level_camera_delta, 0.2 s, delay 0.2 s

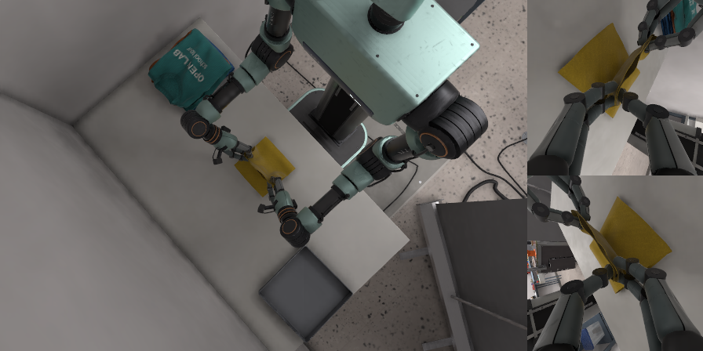R -50 1248 201, 64 71 -28, -74 67 0, 0, tips 0 -7 145, 12 5 147, -12 3 148. L 37 1248 108, -25 69 68, 8 -69 72, 0, tips 0 8 147, 12 -4 147, -12 -4 147. Base. Camera 1322, 0 99 10, 100 0 0

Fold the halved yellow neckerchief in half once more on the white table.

R488520490517504488500t500514493i500487494m500487494 L489520489509497481501t500482491i500511495m500513494 B500500500
